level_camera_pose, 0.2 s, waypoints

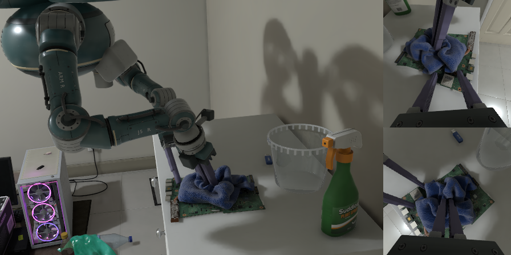R 18 524 955, 27 90 35, 76 2 -64, 6. L -38 544 1024, 27 76 -60, -91 0 -41, 50. Camera 1512, -2 37 93, 100 6 0
R504631489527590535576502436006 L491636506527576440409500459050

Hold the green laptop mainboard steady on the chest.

R502634489524591535577504436004 L489641508526579444409500458050
